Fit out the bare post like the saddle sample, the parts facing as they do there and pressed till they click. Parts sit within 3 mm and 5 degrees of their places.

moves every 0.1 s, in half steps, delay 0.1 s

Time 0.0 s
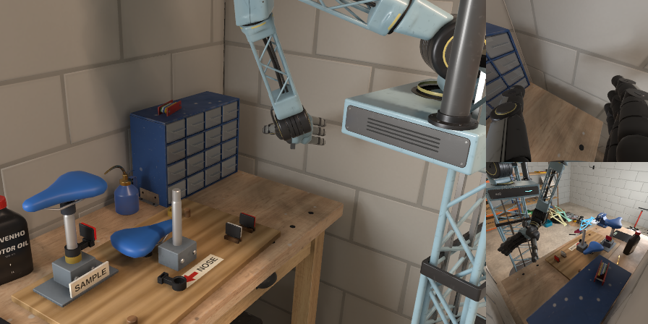C522 R547635646513540591599497487153t500408676i530590678m500590678r470590678e504500553

hold
Ri500503499r500503499
Ri500513494r500513494
Ri500520490r500520490
Ri500528483r500528483
Ri500522485r500522485
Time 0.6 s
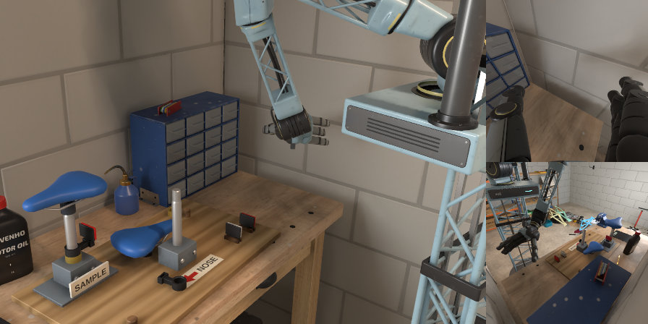C522 R547635645513540591599497487153t500408676i530606671m500590678r470606671e504500553

Ri500512491r500512491
Ri500506495r500506495
Ri500503497r500503497
hold
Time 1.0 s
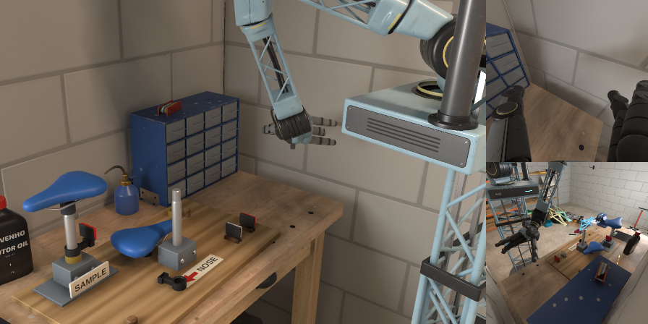C522 R547635645513540591599497487153t500407676i530623659m500590678r470623659e504500553

R492504496500504506500t500504500m500497500
R478510493500512517500t500507500m500493500
R464516490501522532500t500510500m500490500
R456518486502530546500t500510500m500490500
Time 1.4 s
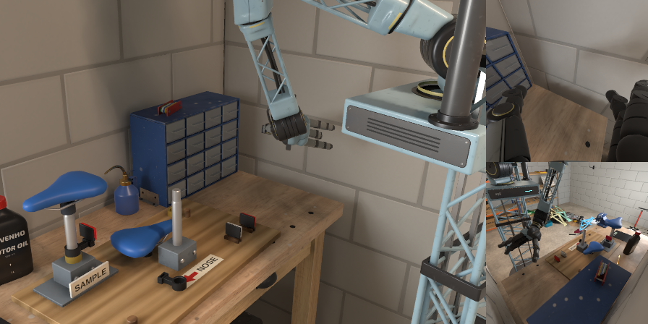C522 R543637644516541590597509478146t500414676i530621660m500583679r470621660e504499554

R456518486504536556500t500510499m500490499
R459518488503538559500t500508499m500490499
R462516491503540559500t500507500m500489500
R465514492505542558500t500506500m500489500
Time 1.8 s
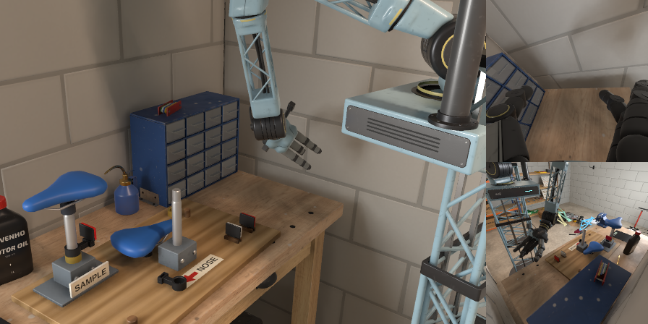C522 R535640641521546586579544457124t500424676i530621660m500571678r470621660e506496557

R469514490507542559500t500507500m500489500
R469514490507542557500t500507500m500489500
R471512492507542557500t500508499m500489500
R469512492505542558500t500508499m500489500
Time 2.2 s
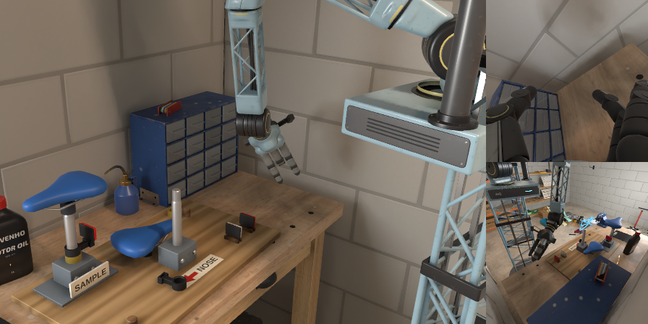C522 R528643639527552581536573442104t500431676i530621660m500558678r470621660e508494561

R471512492506542555500t500509500m500488500
R471512492506544555500t500509500m500488500
R473512491506544555500t500509500m500488500
R474510493506546555500t500509500m500495500
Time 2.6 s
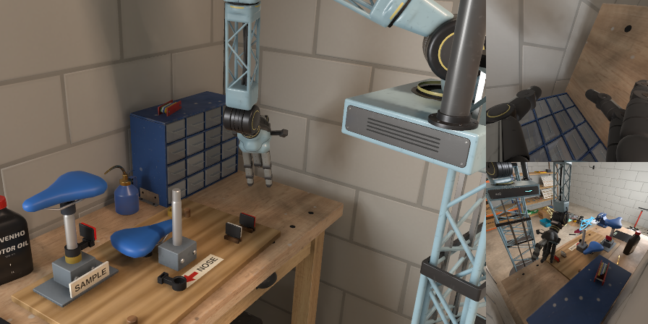C522 R521646637529560575484580443080t500441676i530621660m500544678r470621660e510491565

R474510493505548554500t500509500m500495500
R472510493507548553500t500510500m500496500e511490517
R473512491507548553500t500511500e510490515
R473512491505548554500t500512500
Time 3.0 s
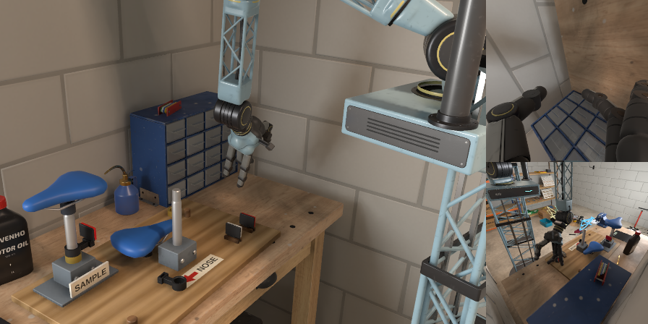C522 R516649635529567568436567462064t500451676i530621660m500538678r470621660e512489568

R471510492504548552500t500504499i500503497m500491498r500503497
R471512492504550550500t500515497i500500499m500474493r500500499
R471512492504552550500t500502500i500504496m500501500r500504496
R469512492502552551500t500502501i500505496m500509502r500505496
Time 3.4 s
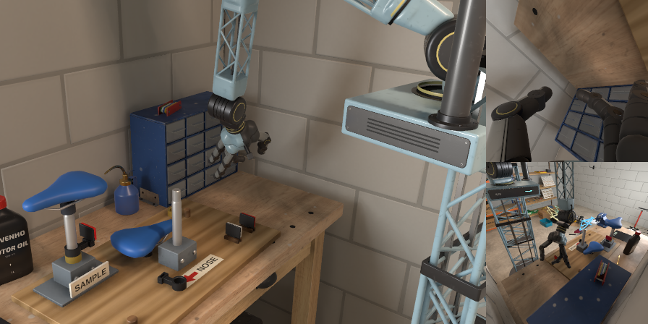C522 R508652633525576560405532499035t500464675i530618663m500521675r470618663e513488570

R469514490502552551500i500508493r500508493
R468516489501552549500i500505496r500505496
R463516486500554547500
R461516487499554548500
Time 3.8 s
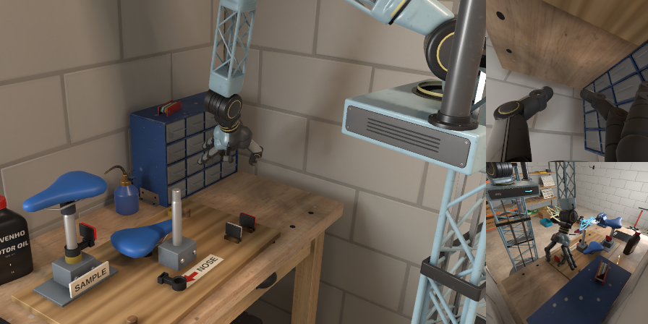C522 R502655631520582554405501533051t500462676i530625657m500536678r470625657e513488569

R462518489499554548500e495504493
R459520488498554546500e492508490
R454522485495556544500e487512483
R453522483493556545500e485516476
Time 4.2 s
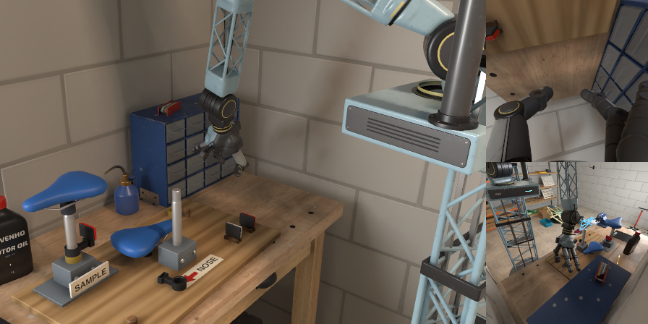C522 R493660628511588547431473567051t500462676i530625657m500536678r470625657e512489567

R451524484493556545500
R449524483491556544500
R449524483490556542500
R447526484490556542500
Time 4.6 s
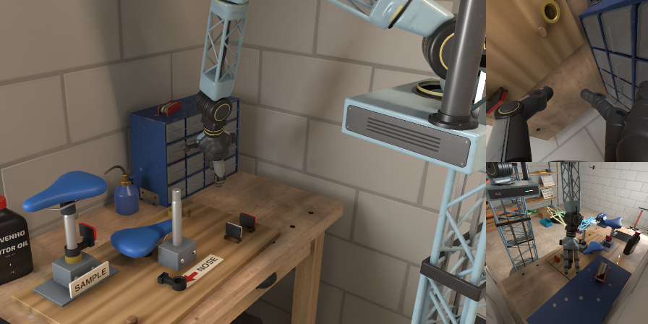C522 R482665624500592539477462590051t500462676i530625657m500536678r470625657e509493562

R445528480488556543500
R444528481486558542500
R440530482483556540500
R435532481481556541500
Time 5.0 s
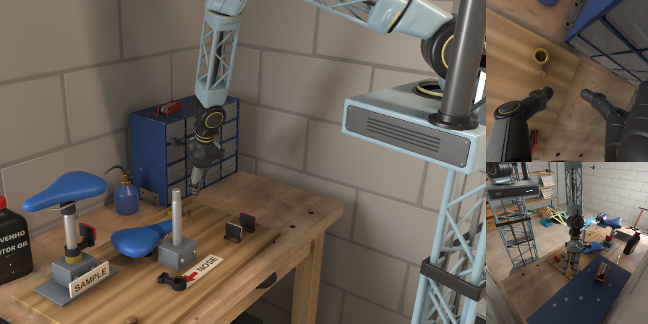C522 R470671620488593533528471592051t500462676i530625657m500536678r470625657e505500557

R434534478482552537500
R433536476484546532500
R444532481486534525500
R459524488492522518500
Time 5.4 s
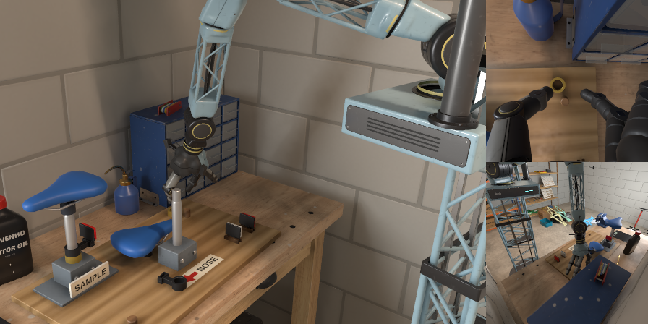C522 R455679615476593528565494576051t500462676i530625657m500536678r470625657e502507558

R476512494495510510500
hold
R500500500
R503500501500500500500
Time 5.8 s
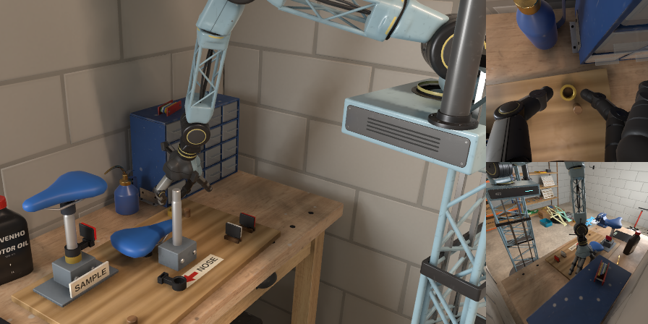C522 R451681614472592527570500571051t500462676i530625657m500536678r470625657e501511558

hold
R503510501
R508522504
R508532504
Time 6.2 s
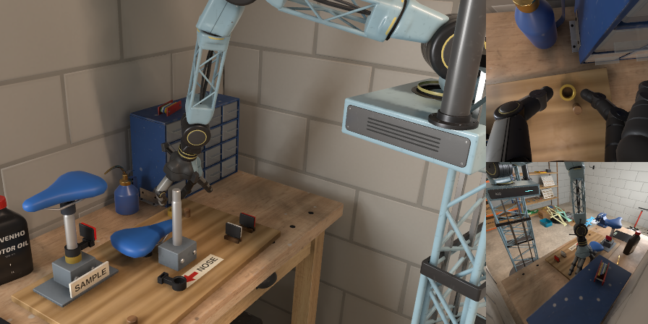C522 R451683614472592527570500571051t500462676i530625657m500536678r470625657e501512558

R503534503t500501500
R503536501t500504500m500496500
R503536501t500505499i500499501m500492499r500499501
R500524500t500517495i500496504m500475492r500496504
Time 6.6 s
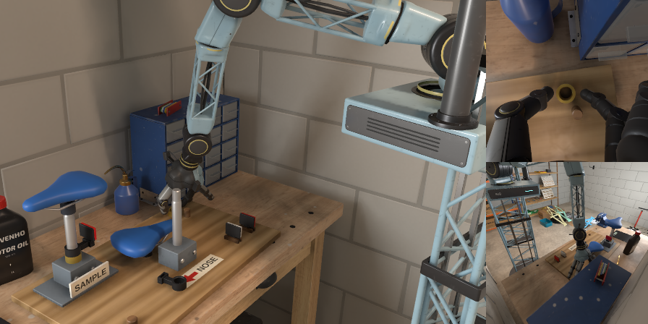C522 R452690614472592527570500571048t500464676i530625657m500534678r470625657e499519559

R500510500t500501500i500500499m500499500r500500499
Ri500501499m500506502r500501499
Ri500504496m500507503r500504496
Rt500497502
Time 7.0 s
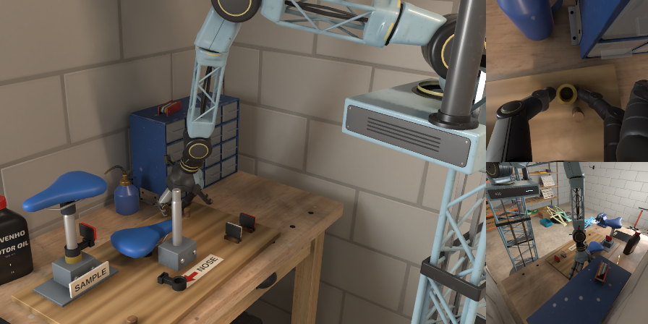C522 R452692614472592527570500571039t500468675i530621660m500530677r470621660e498521559

Rt500500501i500503497m500500501r500503497
R500502500t500503501m500496501
Rt500504500
Rt500505500m500495500
Rt500500499m500493500
R500506500t500503499i500503497m500494498r500503497
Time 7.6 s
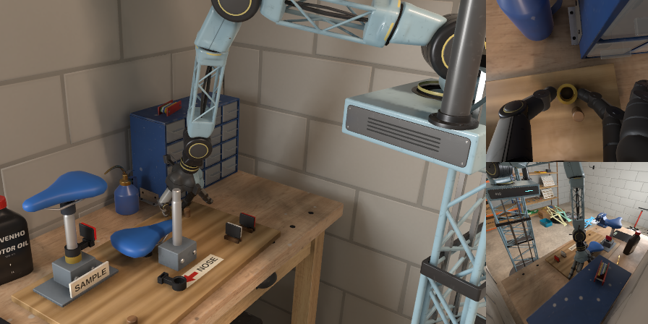C522 R452692614472592528570500571037t500469676i530621660m500529679r470621660e498521558

Rt500506498i500500499m500488496r500500499
Rt500511497i500496503m500484494r500496503
Ri500494505m500485495r500494505
R501504502i500494504r500494504
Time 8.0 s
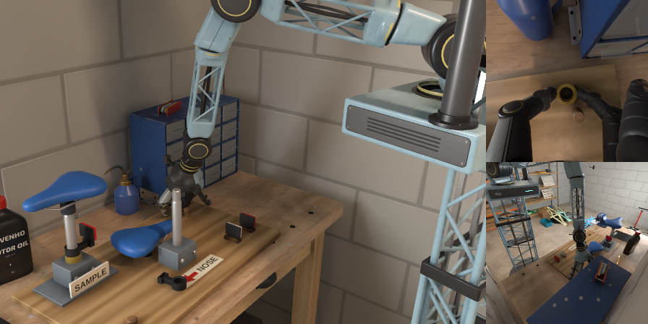C522 R452692614472592527570500571034t500470675i530614666m500527678r470614666e498521559

Ri500496503r500496503
R500496500i500497502r500497502
R501476497i500495503r500495503
R501448491500496500500t500507498i500497502m500489497r500497502
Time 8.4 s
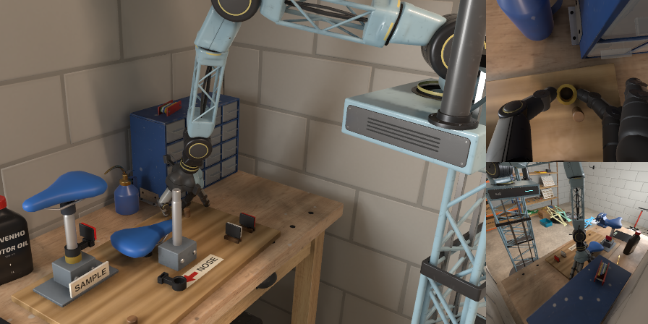C522 R452691614472592527570500571034t500470675i530610669m500527678r470610669e498521559

R501422474500488500500t500504499i500497502m500493498r500497502
R502408459500484500500m500494499r500498501
R501400446500482500500t500505499i500500499m500492498r500500499e529402470
R502396437500484500500t500506499i500501499m500490498r500499500
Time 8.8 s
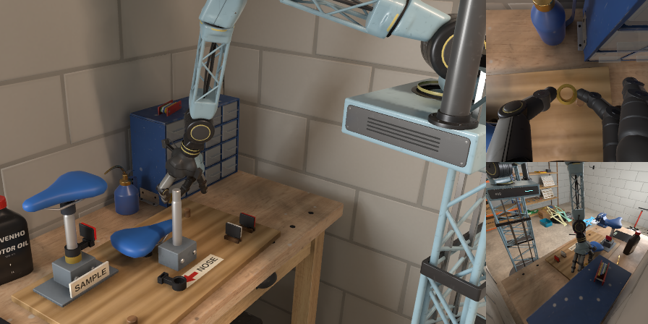C522 R452674608469592525564500577035t500470675i530606671m500528678r470606672e502507557

R504398430499486498500t500507499i500499500m500489497r500496502
R505400428499488498500t500508498i500494503m500487496r500493504
R509406422499488498500t500509498m500486496
R511414415499488498500t500510497i500494503m500485495r500495502
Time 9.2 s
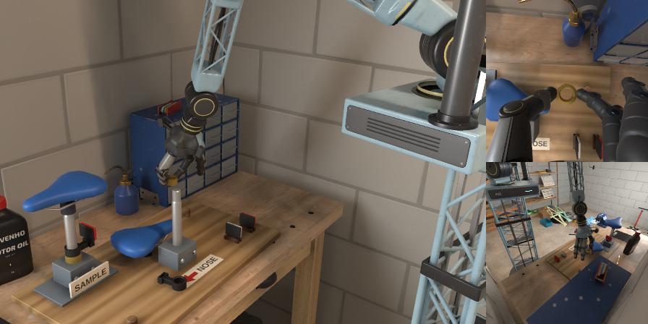C522 R453653593467592522556500583035t500470676i530603672m500527678r470601673e510486548

R514422407500488500500i500494503
R518434399500488500500i500495502r500497501
R521448392499486498500i500496502r500497501
R523464389499486498500
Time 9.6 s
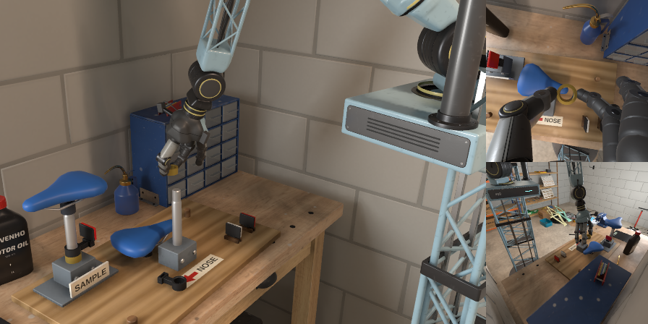C522 R456637573465592519548500588034t500470675i530596676m500527678r470597675e520469535

R525482395499490498500e527480413
R524500405500492500500t500509498i500499500m500486496e517496415
R518510429t500506499i500499500m500491498r500499501e508506435
R512514459t500504499i500502499m500494498r500501500e502510459
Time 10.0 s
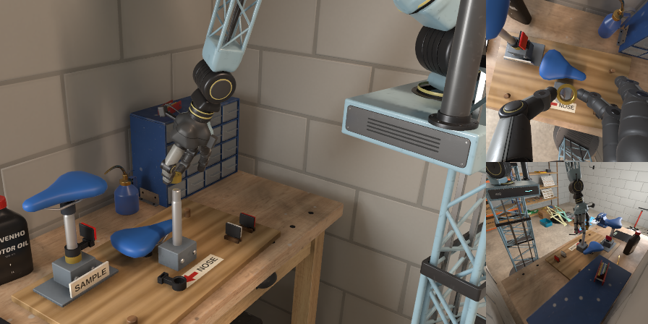C522 R461634551464592516541500591034t500470675i530595676m500527678r470595676e526464518

R506508483i500505498r500504498e499506481
Ri500506497m500493498r500505497e499502496
R500500500t500504499r500505497
hold
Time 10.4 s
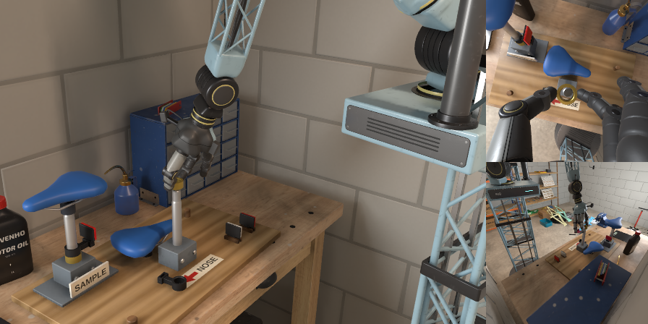C522 R462636548464592516541500591035t500470676i530599674m500528678r470599674e527465512

R501502502i500502499r500503499
R503510503
R503522503497498499500
R501532504
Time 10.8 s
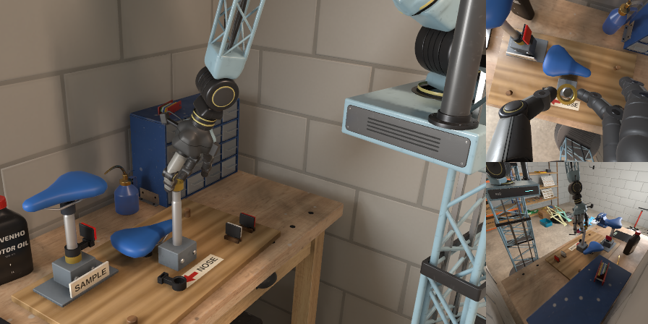C522 R463637548464592516541500591035t500470676i530601673m500528678r470602673e526466512

R501536502501500504500
R503538497505502513500
R504538494510500520500t500505499m500492498
R505542496512500526500t500506498i500498501m500490497r500497501e487584385
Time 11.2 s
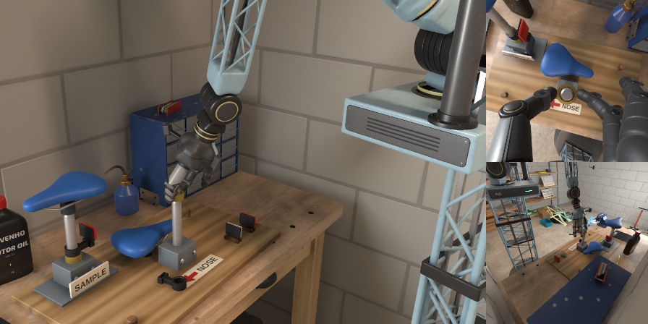C522 R463645548460590517541501591035t500470676i530601673m500528678r470602673e521474507

R504548499514500531500t500507498i500496502m500488497r500495502e486602388
R503554497515500535500t500507498i500495502m500486496r500495503e484618393
R505556496516502537500t500508498i500496502m500485496r500496502e484626406
R505556496516502537500i500497502m500484495e485630425
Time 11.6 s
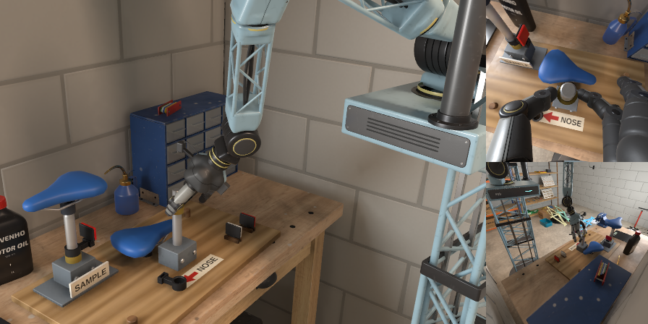C522 R463655548442577525540501592035t500471675i530597675m500528678r470598675e518493485

R504558499513500529500t500508498r500498501e485620448
R504564499508500516500i500498501
R502568499r500499500
R502564499t500507498m500486496e488570496
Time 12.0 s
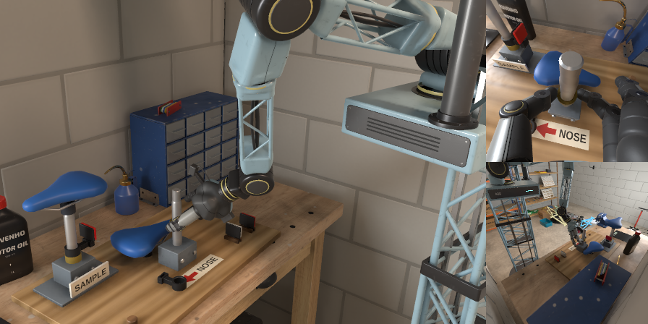C522 R463668548430564531541500591034t500471675i530595676m500528678r470596676e514517475

R500554500t500508498m500484496r500499500e492554495
R499538498t500507498m500486496
R502522499t500508498m500485496
Rm500484495
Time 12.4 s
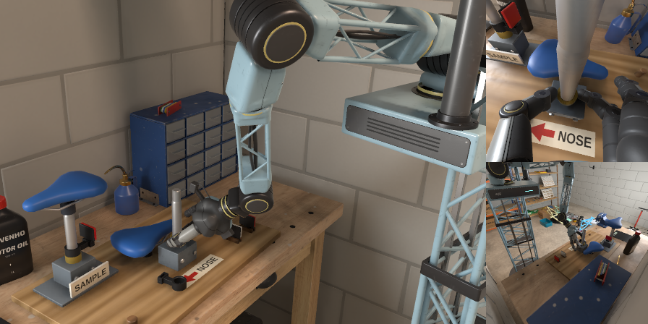C522 R463678548430564531541500591034t500471675i530594677m500528678r470594676e512529474

Rt500507498m500486496
Rt500506499m500488497
Rt500507498m500486496
Rt500504499m500492498
R500498500t500501500m500499500
Rt500499500m500501500
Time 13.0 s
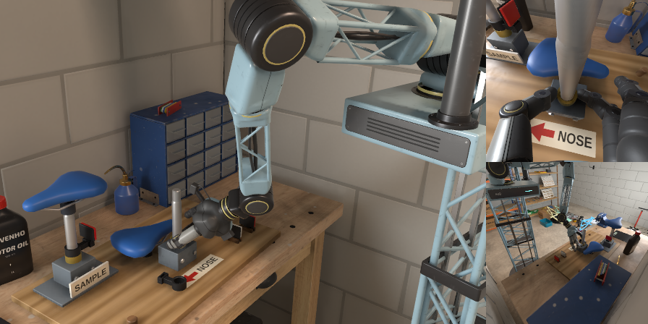C522 R463678548430564531541500591035t500470676i530594677m500528678r470594676e512530474

R500498500
Rt500499500m500500499
Rt500499500m500501500
Rt500495500i500502499m500504500r500502499
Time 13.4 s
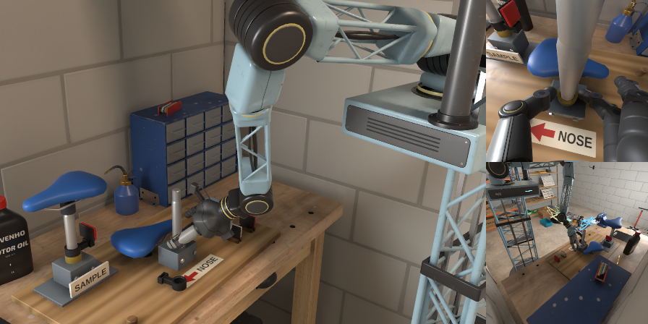C522 R463678548430564531541500591038t500469676i530594677m500530678r470594676e512530474

Rt500493500i500516492m500508500r500514493
Ri500517491m500506500r500517491
Rt500496500i500520487m500503500r500520488
Ri500516488r500517488
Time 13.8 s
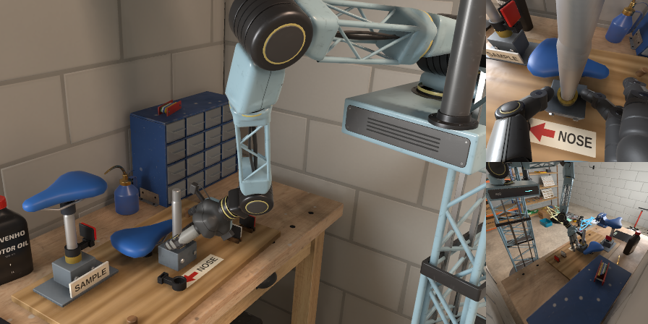C522 R463678548430564531541500591051t500463676i530609669m500537678r470608669e512530474

R504500499503504501500i500512490r500512491
R508498493508514504500i500507494r500508494
R510496488511522507500i500504497
R511496485514526508500r500502498e553526418
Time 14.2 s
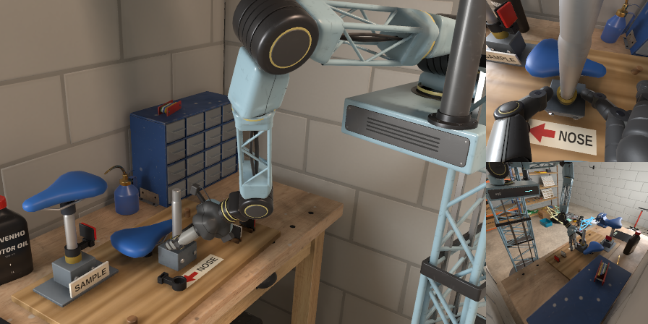C522 R464678547431562537546498589052t500462676i530623658m500537678r470623658e514531471

R510496488513528506500e560532416
R510494486512528504500e560524422
R511492483509526501500e555512435
R509492478505526496500e543498454
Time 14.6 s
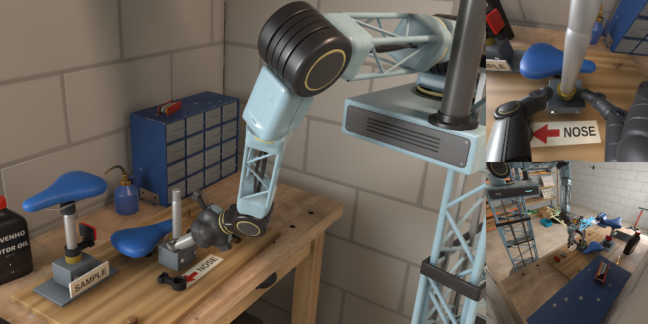C522 R467677545438556555563493578052t500462676i530625657m500537678r470624657e525536455

R508492471498526490500t500502500m500497499e524470478
R508494463489524483500t500505499i500498501m500492498r500497503e511450496
R503496456479520478500t500501500i500500499m500497500r500501500e499434513
R501502451469516473500i500501499m500501500e481422539
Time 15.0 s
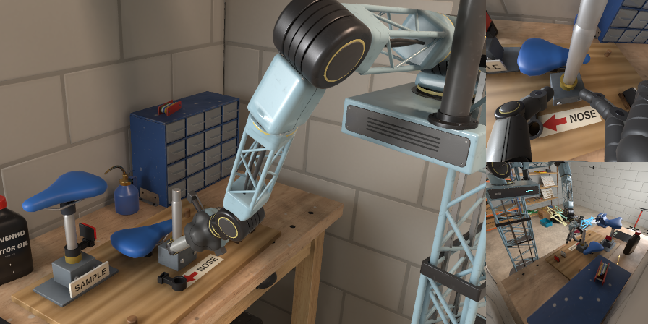C522 R469676538453563562574490566045t500464676i530623658m500532677r470624658e530531450

R496504450462512472500m500503501r500501499e464412565
R494506455459510475500e450418589
R492506462461508481500e444428602
R491508471467506485500r500503498e447444603
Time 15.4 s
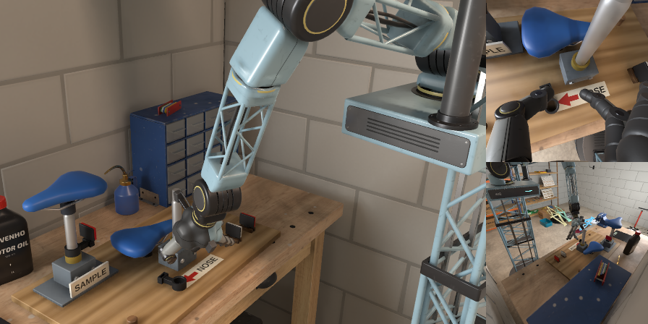C522 R469678528471584546579493561048t500464676i530625657m500534678r470623659e524515461

R491508476472504487500e449454609
R493510477474504488500r500502498
R494510479478504491500
R494510483481502494500
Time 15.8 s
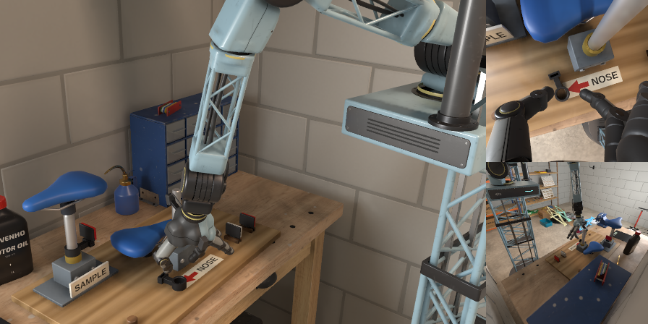C522 R467680521480593530580498559048t500464676i530625657m500534678r470625656e514505483

R497506486488500496500
R498502494495500498500
hold
hold
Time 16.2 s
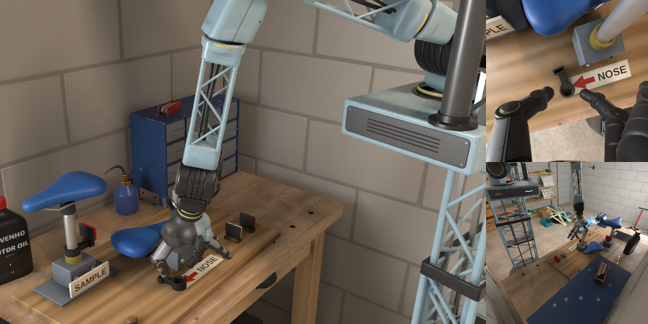C522 R466681519483595524581500559048t500464676i530625657m500534678r470625656e509503496

R503512501
R504526505
R502534506
R501534504t500502500m500498500
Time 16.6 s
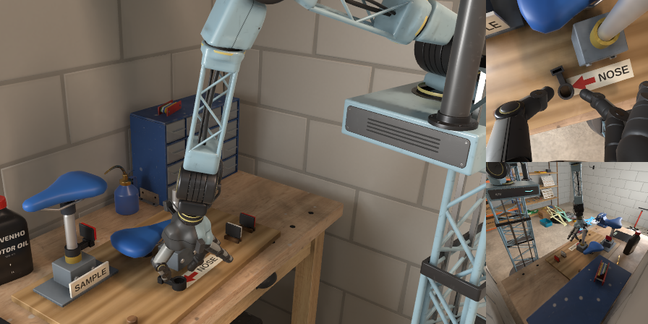C522 R467685520483596524581500559048t500464676i530625657m500534678r470625656e508506495

R500534500t500501500r500499501
R500530500t500505499i500497503m500493498r500496503
R500518500t500502500i500499500m500498500r500499500
Rt500503499i500499501m500495499r500499501
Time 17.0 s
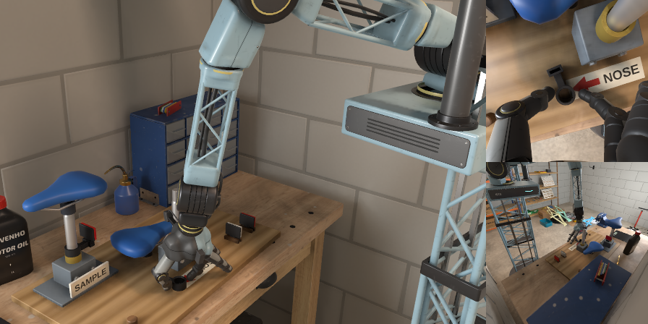C522 R467692520483596524581500559042t500466675i530624658m500530677r470623659e508513490

R503502501500498500500t500506499i500497503m500491498r500496504
Rt500510498i500494505m500486496r500493506
R503502501t500500501i500503497m500504501r500502498
Rm500504502
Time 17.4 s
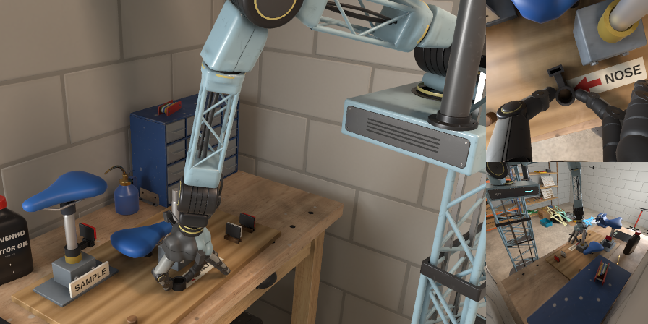C522 R467692520482596523580501559033t500468675i530619662m500524676r470618662e509515486

Rt500504499i500504497m500495499r500503497
R501500502t500510497i500495504m500483495r500493506
Rt500514496i500492506m500479493r500492506
Ri500492506m500483495r500492506
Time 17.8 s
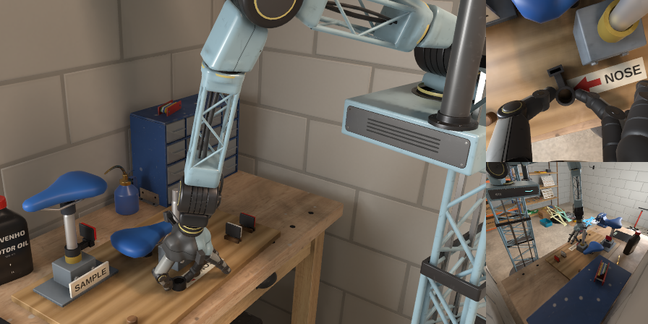C522 R467692520482596523580500560032t500469675i530620661m500523676r470619661e509515487

R503500501t500510498i500492506m500488497r500492506
Rt500507499i500492505m500492498r500492505
Rt500505499i500492505m500493498r500492505
Rt500506499i500492505m500490497r500492505
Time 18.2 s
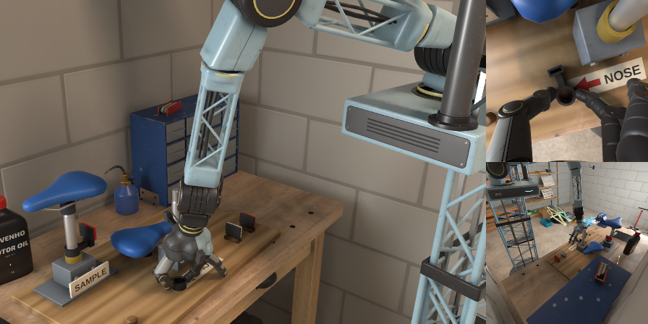C522 R467692520482596523580500559032t500470675i530608669m500524677r470608669e509514487

Rt500507498i500492505m500489496r500492505
Rt500505499i500492505m500492498r500492505
Rt500507499i500493504m500489497r500492504
R500486500500504500500t500509498m500486496r500494503
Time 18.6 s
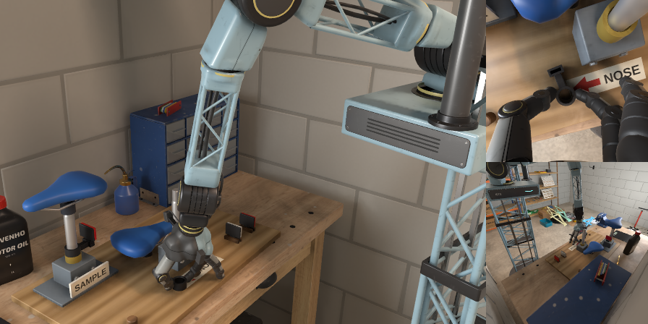C522 R467692520483596524580500560032t500469675i530600674m500524677r470602673e508514488

R500466500500508500500t500511497m500484495
R496444500500520500500i500498500m500484494r500495502e491440574
R497428497500534500500t500507498i500498500m500490497e493430590
R495408493500548500500t500509498i500498501m500488496
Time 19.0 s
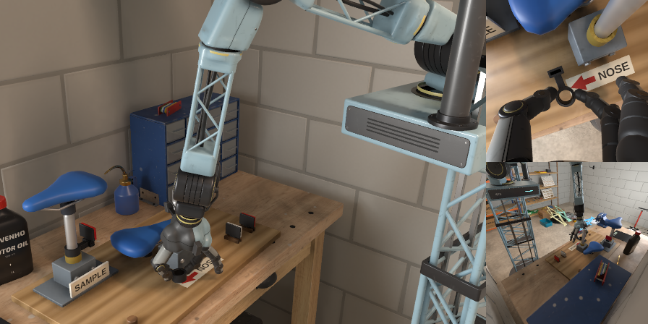C522 R466683520485596526586500551030t500470675i530596676m500523677r470596676e507507497

R495394493500558500500t500510497m500485495
R496382495497564499500t500512497m500483494
R496378500497564499500t500513496i500499500m500481493
R493380511499566498500e532428558
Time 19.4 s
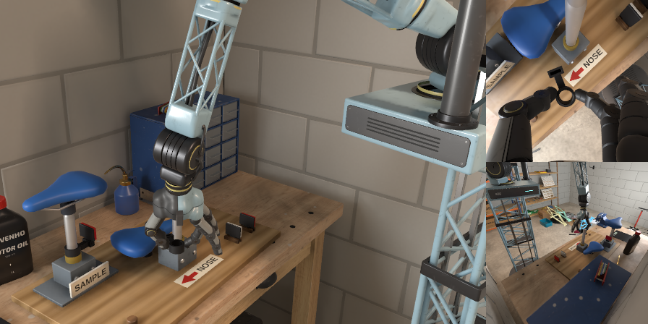C522 R466660518496596529599501511030t500470675i530595676m500523677r470595676e509490515

R493386522499568498500t500514496m500479493
R492400537499568498500
R489416555499570498500
R489442573499570498500
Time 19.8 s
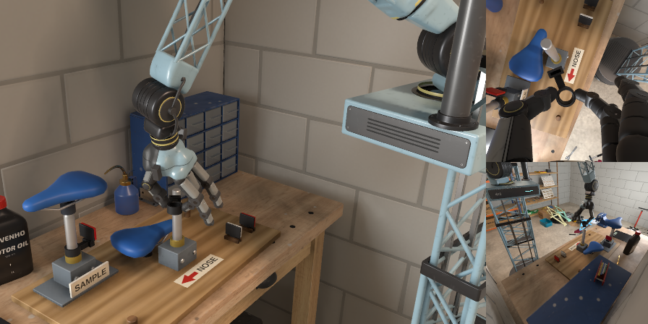C522 R465638524510596527593501463030t500471675i530595676m500523677r470594676e516475527

R487466586499570498500
R489492590499562498500
R491508585500552500500e486522578
R495518566502538499500e487526580
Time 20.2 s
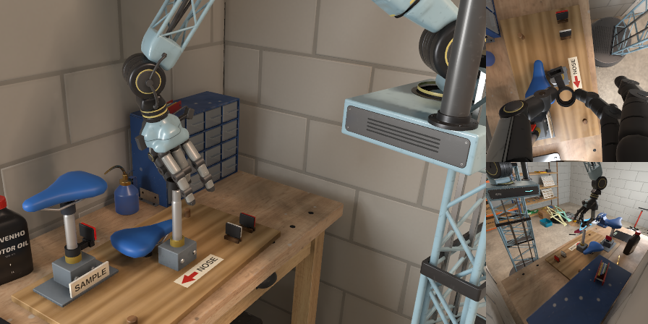C522 R462632541522596519565500424030t500471675i530595676m500523677r470594676e517473540

R494518547500522500500e491526567
R498514524500510500500e494518541
hold
R500500500
